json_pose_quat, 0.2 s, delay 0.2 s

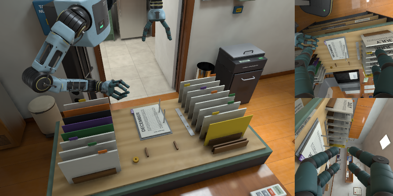R 274 -217 125, 99 -12 1, 1 15 99, 17, tips 19 -17 131, 19 17 131, -19 16 131, -19 -16 131. L 418 -71 372, 5 -23 -97, 97 23 0, 112, tips 19 66 131, 19 -66 131, -19 -66 131, -19 66 131. Base. Camera 534 -999 768, -14 75 -65, 99 17 -2
{"right": {"position": [0.274, -0.217, 0.125], "rotation": [0.565, 0.492, 0.506, 0.429], "gripper": 0.017, "thumb": [0.019, -0.017, 0.131], "index": [0.019, 0.017, 0.131], "middle": [-0.019, 0.016, 0.131], "ring": [-0.019, -0.016, 0.131]}, "left": {"position": [0.418, -0.071, 0.372], "rotation": [0.091, 0.617, 0.778, -0.073], "gripper": 0.112, "thumb": [0.019, 0.066, 0.131], "index": [0.019, -0.066, 0.131], "middle": [-0.019, -0.066, 0.131], "ring": [-0.019, 0.066, 0.131]}, "base": [0.000, 0.000, 0.000]}

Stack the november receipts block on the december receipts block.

{"right": {"position": [0.257, -0.197, 0.194], "rotation": [0.502, 0.370, 0.582, 0.521], "thumb": [0.019, -0.016, 0.130]}}
